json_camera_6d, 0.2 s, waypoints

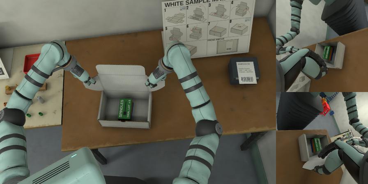R 78 -37 1104, 12 22 97, -88 48 0, 25, tips 8 13 104, 17 48 102, 4 55 103. L -216 -47 1139, 11 23 97, -83 -52 21, 4, tips 14 -31 100, 17 -41 99, 3 -54 102. Base. Camera 1189, -9 -43 -90
{"right": {"position": [0.078, -0.037, 1.104], "rotation": [0.463, 0.851, -0.247, -0.879, 0.477, -0.003], "gripper": 0.025, "thumb": [0.008, 0.013, 0.104], "index": [0.017, 0.048, 0.102], "middle": [0.004, 0.055, 0.103]}, "left": {"position": [-0.216, -0.047, 1.139], "rotation": [-0.552, 0.823, -0.132, -0.827, -0.520, 0.213], "gripper": 0.004, "thumb": [0.014, -0.031, 0.100], "index": [0.017, -0.041, 0.099], "middle": [0.003, -0.054, 0.102]}, "base": [0.000, 0.000, 0.000]}

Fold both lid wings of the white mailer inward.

{"right": {"position": [0.078, -0.030, 1.118], "rotation": [0.315, 0.913, -0.260, -0.946, 0.323, -0.014], "gripper": 0.000, "thumb": [0.016, 0.054, 0.089], "index": [0.017, 0.037, 0.097], "middle": [0.004, 0.049, 0.101]}, "left": {"position": [-0.207, -0.041, 1.151], "rotation": [-0.430, 0.887, -0.171, -0.893, -0.389, 0.228], "gripper": 0.024, "thumb": [0.013, -0.018, 0.105], "index": [0.018, -0.059, 0.106], "middle": [0.003, -0.060, 0.106]}, "base": [0.000, 0.000, 0.000]}
